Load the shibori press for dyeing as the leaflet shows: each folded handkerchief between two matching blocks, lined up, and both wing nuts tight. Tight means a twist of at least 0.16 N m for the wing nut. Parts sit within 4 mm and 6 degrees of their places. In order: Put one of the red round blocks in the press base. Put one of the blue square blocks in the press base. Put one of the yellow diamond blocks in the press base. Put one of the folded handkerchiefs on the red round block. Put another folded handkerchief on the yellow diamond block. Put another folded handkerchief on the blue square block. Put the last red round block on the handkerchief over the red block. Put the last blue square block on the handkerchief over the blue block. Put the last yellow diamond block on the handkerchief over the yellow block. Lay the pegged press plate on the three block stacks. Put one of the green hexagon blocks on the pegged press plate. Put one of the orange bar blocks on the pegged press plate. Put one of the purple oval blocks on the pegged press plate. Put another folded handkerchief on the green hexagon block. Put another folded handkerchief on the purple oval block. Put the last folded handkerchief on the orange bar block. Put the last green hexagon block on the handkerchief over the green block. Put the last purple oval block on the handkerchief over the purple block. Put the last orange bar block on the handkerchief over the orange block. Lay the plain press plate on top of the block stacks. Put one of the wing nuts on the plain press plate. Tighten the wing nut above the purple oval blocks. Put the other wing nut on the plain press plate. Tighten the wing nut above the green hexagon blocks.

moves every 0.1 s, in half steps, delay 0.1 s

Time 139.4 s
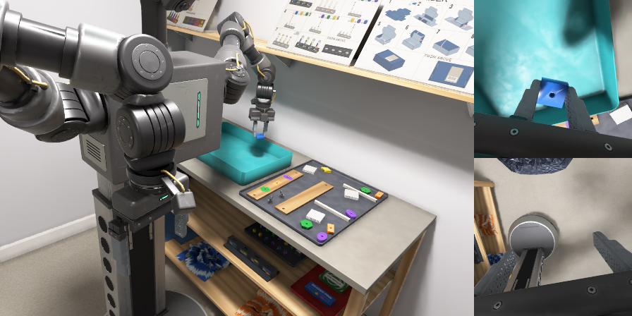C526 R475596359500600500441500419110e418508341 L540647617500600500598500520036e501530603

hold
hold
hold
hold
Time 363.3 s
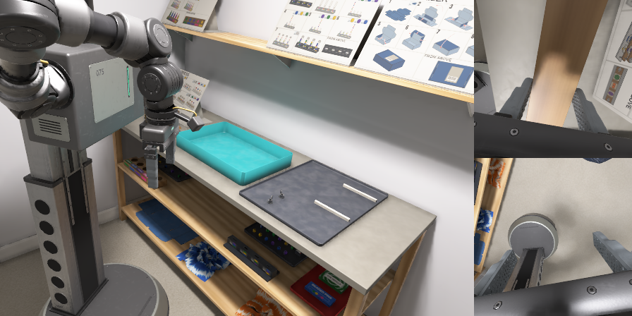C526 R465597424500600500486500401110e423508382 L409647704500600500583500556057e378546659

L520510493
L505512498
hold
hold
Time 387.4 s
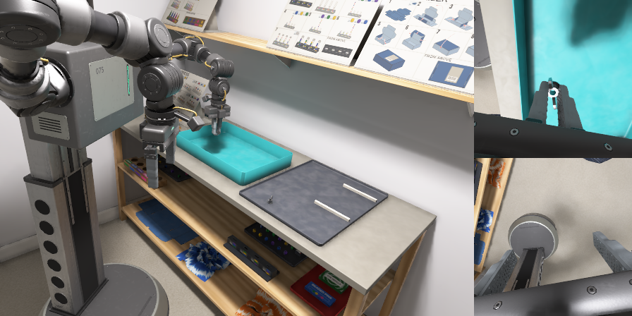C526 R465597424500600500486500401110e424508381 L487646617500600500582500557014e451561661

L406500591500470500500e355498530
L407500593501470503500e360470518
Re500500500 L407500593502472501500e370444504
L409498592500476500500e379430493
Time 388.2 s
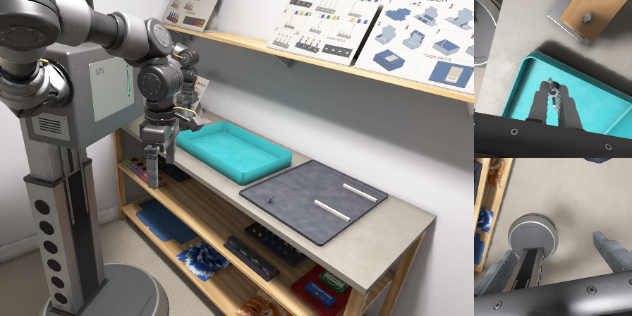C526 R465597424500600500486500401110e424508381 L448645656500600500554500584014e395549665

L434480565
L453484545
L474492526
hold
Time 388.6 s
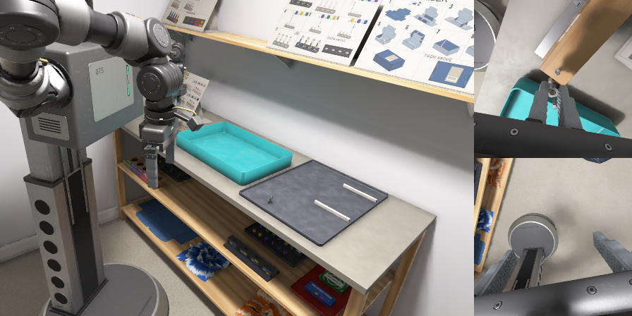C526 R465597424500600500486500401110e424508381 L434641670500600500551500586014e381544660

L499500502
hold
hold
L500502500
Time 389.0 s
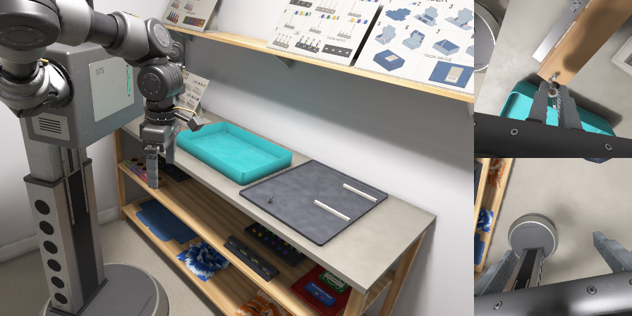C526 R465597424500600500486500401110e424508381 L433641672500600500551500586014e381543660

L499520502e500520504
L501540503
L501544503
L501534503
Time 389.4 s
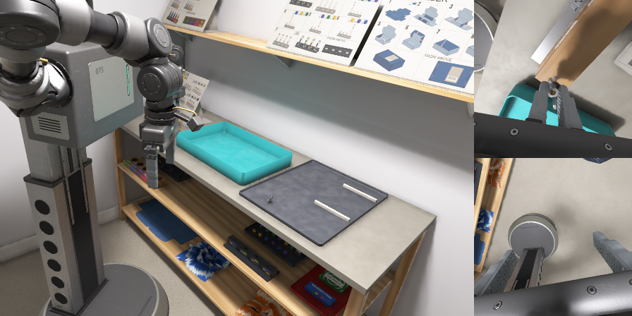C526 R465597424500600500486500401110e424508381 L433647672500600500551500586014e381547660

L500522500
L499514497500506500500
L501508498500540500500
L500506500500574500500
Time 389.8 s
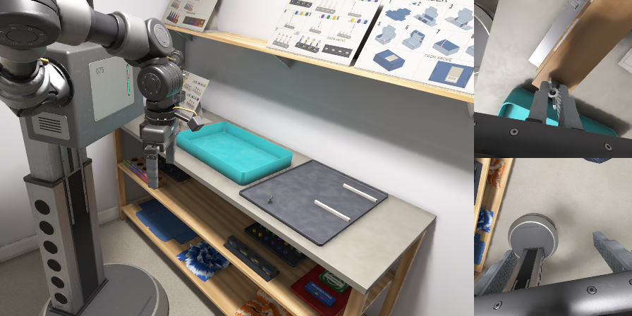C526 R465597424500600500486500401110e424508381 L433651672500600500555500583014e382549661

L498502499500592500500e506488500
L498500499500594500500
L498500499500596500500
L499500497500596500500e506488500
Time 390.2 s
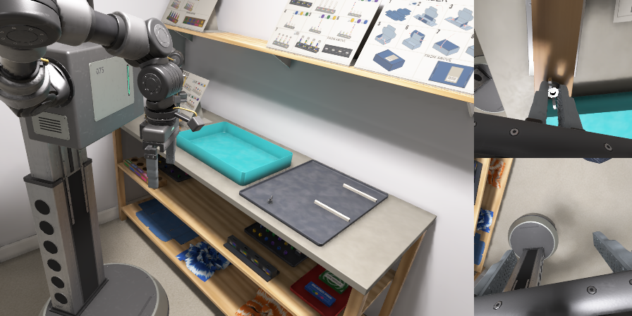C526 R465597424500600500486500401110e424508381 L433652673500600500595500532014e384547662

L499500497500596500500
L497500497500596500500
L496500498500598500500
L496500498500590500500
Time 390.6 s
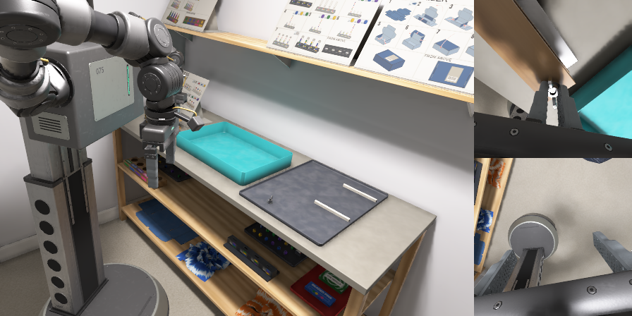C526 R465597424500600500486500401110e424508381 L433652673500600500593500463014e387543662

L496500498499556502500e506492500
L496500498499522502500
hold
hold
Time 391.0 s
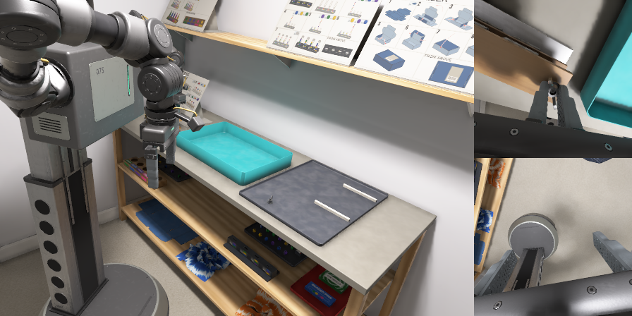C526 R465597424500600500486500401110e424508381 L434652672500600500574500433014e388541662

L494498498500500500540
L494494498500500500540
L494486500499498502540
L491480501499498502535
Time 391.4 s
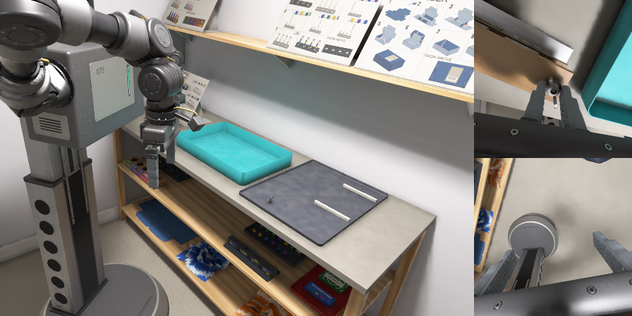C526 R465597424500600500486500401110e424508381 L433651672500600500574500433028e388541662

L470488494
L449496492
L445500501
L454500517
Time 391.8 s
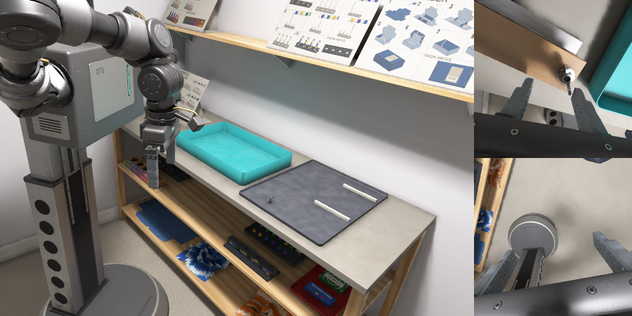C526 R465597424500600500486500401110e424508381 L426649672500600500575500434056e383538660

L470500535500500500500e479504493
L489500547e499508502
L513502551500502500500
L533502544
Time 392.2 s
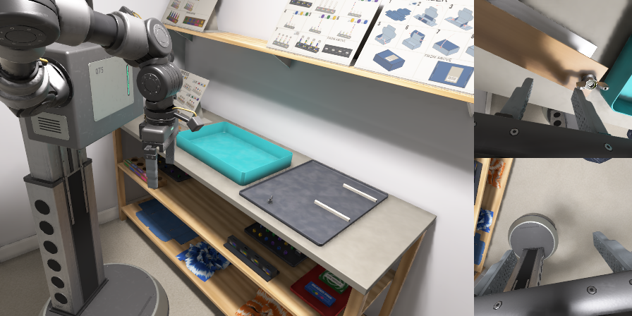C526 R465597424500600500486500401110e424508381 L421649679500600500574500433056e379538658

L547500528
L553500509
L544500484
L531500463
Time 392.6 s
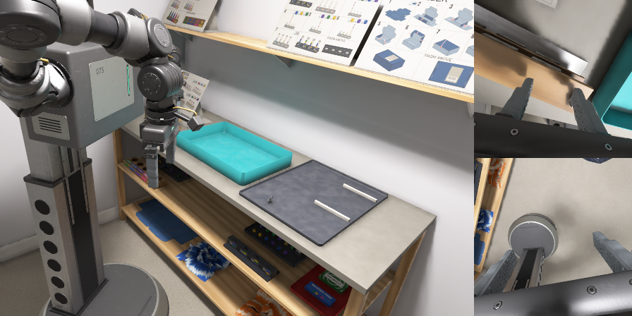C526 R465597424500600500486500401110e424508381 L430649683500600500574500433056e387540661

L507500451
L487500447e473500491
L466500458
L451500471500502500500
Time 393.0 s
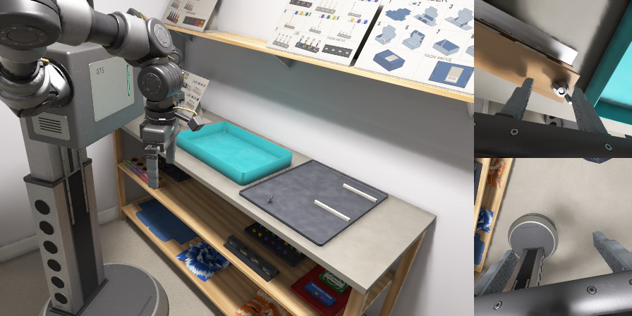C526 R465597424500600500486500401110e424508381 L431650674500600500574500433056e387540661

L448500494
L456500516
L475500539
L494500552
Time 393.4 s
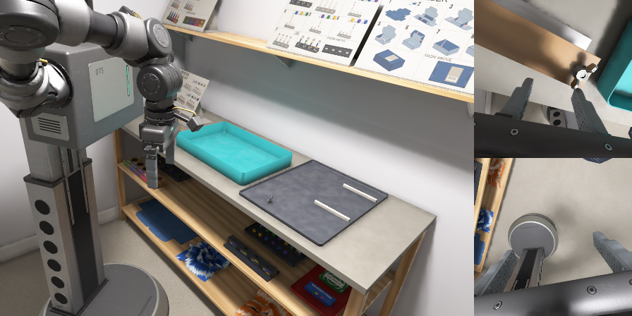C526 R465597424500600500486500401110e424508381 L421650674500600500573500432056e379538658

L518500551
L536500543500502500500
L548500525e538516518
L551502502
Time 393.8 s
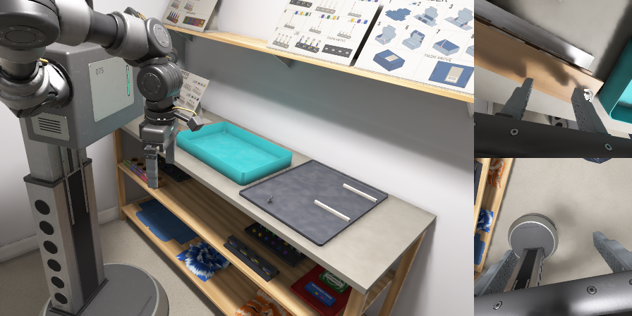C526 R465597424500600500486500401110e424508381 L426650684500600500573500431056e384539660

L542502478
L525500461
L503500451
L485500448
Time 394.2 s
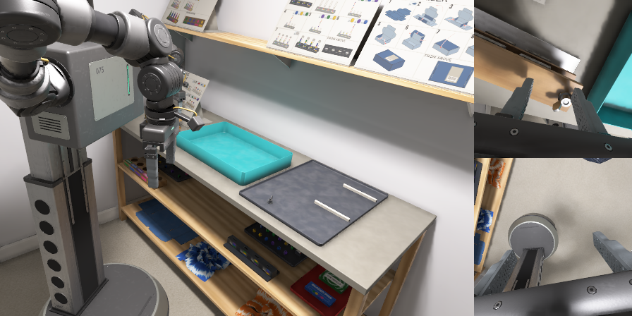C526 R465597424500600500486500401110e424508381 L432650679500600500573500431056e389540662

L463500459500502500500
L450498475
L450498501e461496484
L458500522
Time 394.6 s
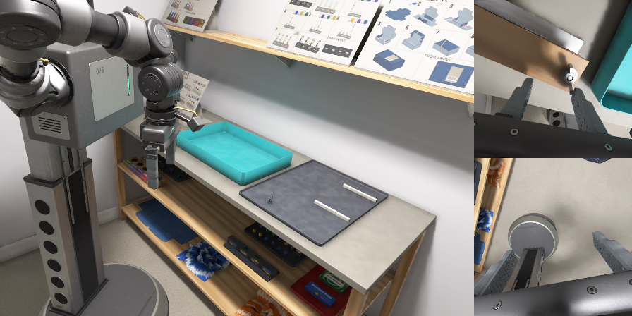C526 R465597424500600500486500401110e424508381 L425650672500600500572500431056e383538659

L479502541
L498502551
L522500550
L540500538500502500500
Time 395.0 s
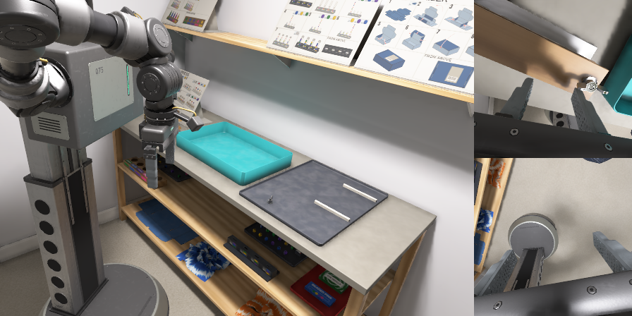C526 R465597424500600500486500401110e424508381 L422650680500600500572500431056e381539659

L548500520
L548500499
L537500474e515510506
L522500457
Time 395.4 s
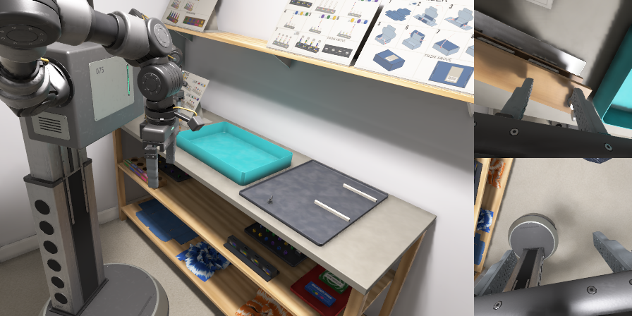C526 R465597424500600500486500401110e424508381 L431650683500600500571500430056e389540662

L499500450
L479500452
L461500464
L454500481498502499500
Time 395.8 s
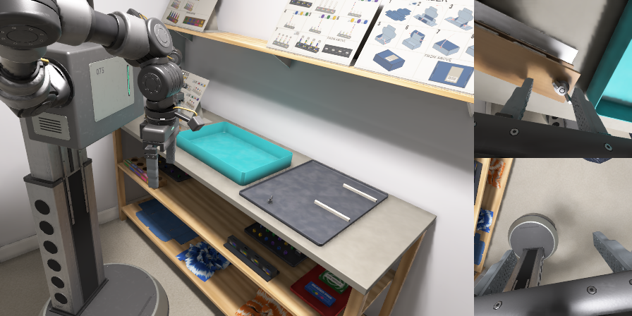C526 R465597424500600500486500401110e424508381 L430650674500600500571500430056e386540661

L467498495
L486500498
hold
hold
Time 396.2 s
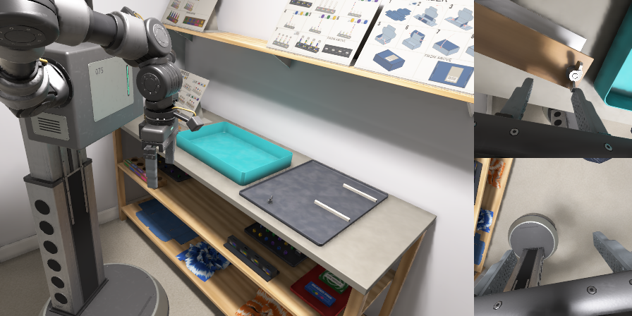C526 R465597424500600500486500401110e424508381 L424650672500600500571500429056e381539659

hold
hold
L485498511
L472500525
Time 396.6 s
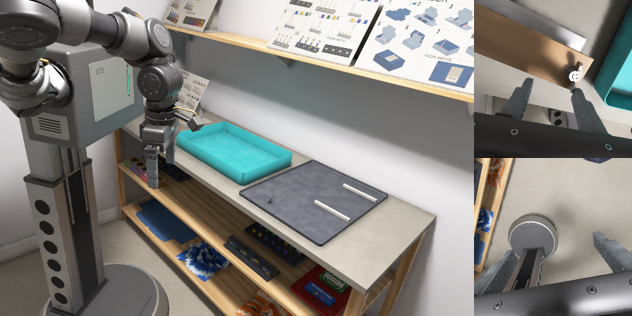C526 R465597424500600500486500401110e424508381 L424650672500600500571499429056e381539659

L479500541e492506499
L499500549
L524500547
L538500538
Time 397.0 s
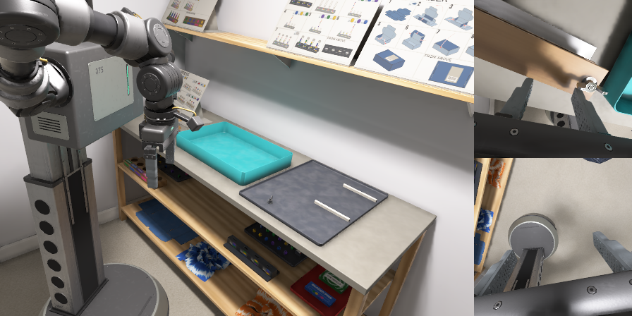C526 R465597424500600500486500401110e424508381 L422650681500600499571499429056e380539659

L534488523502500501500
L523476503502500501474
L518480466
L522492438
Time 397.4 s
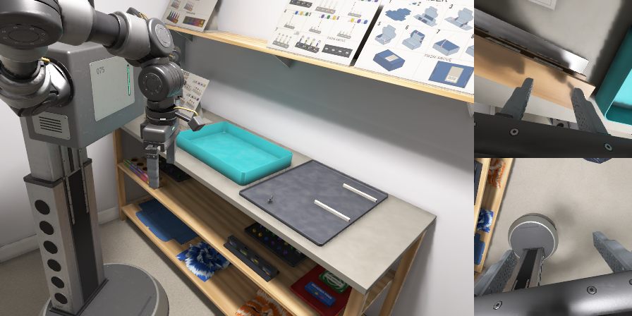C526 R465597424500600500486500401110e424508381 L429647684500600500571500429056e386539661

L524498438
L519500456
L511502479
hold
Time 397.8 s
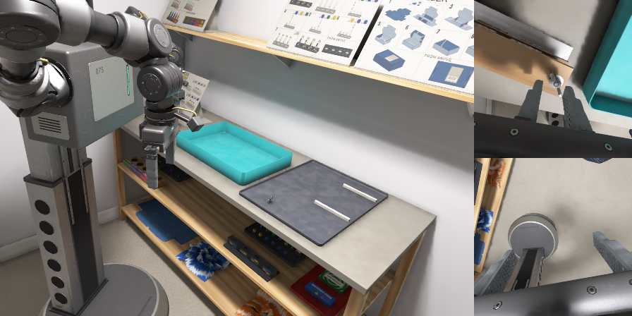C526 R465597424500600500486500401110e424508381 L433647673500600501571500429030e387538661

hold
L498498499
hold
hold
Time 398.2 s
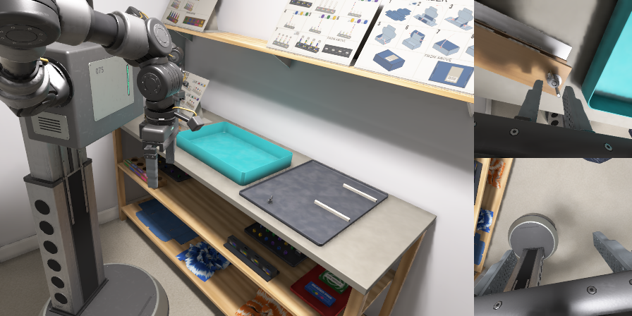C526 R465597424500600500486500401110e424508381 L433647672500600500571500429030e387538661

hold
hold
L502512501500478500496e498518504
L503524499500458500500
L503530499500468500500
